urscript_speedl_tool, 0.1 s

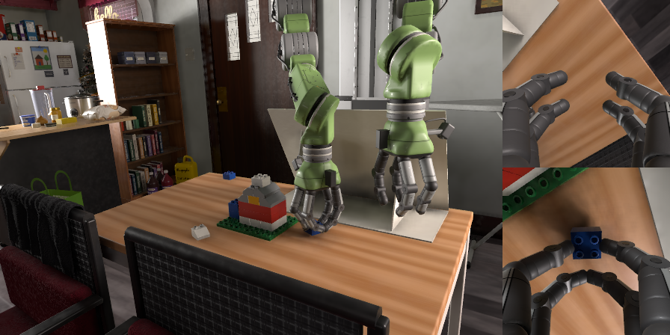R 127 330 725, 0 100 0, 90 0 44, 24, tips 18 -19 145, 18 21 146, -18 5 141, -18 -5 140. L 255 239 606, 0 100 0, 16 0 -99, 41, tips 19 28 146, 18 -28 147, -18 -28 146, -18 28 146. Base. Camera 358, -2 25 97, 100 6 0

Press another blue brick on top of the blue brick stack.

speedl(in_tool([0.054, -0.013, -0.165, 0.00, 0.00, 0.96]), a=5) # right
rq_move(235) # right
set_thumb([0.000, 0.000, 0.000]) # right
set_index([0.000, 0.000, 0.000]) # right
set_middle([0.000, 0.000, 0.000]) # right
set_ring([0.000, 0.000, 0.000]) # right
speedl(in_tool([0.000, 0.000, 0.000, 0.00, 0.00, 0.00]), a=5) # left
rq_move(173) # left
set_thumb([0.000, 0.000, 0.000]) # left
set_index([0.000, 0.000, 0.000]) # left
set_middle([0.000, 0.000, 0.000]) # left
set_ring([0.000, 0.000, 0.000]) # left
set_base([0.000, 0.000, 0.00])
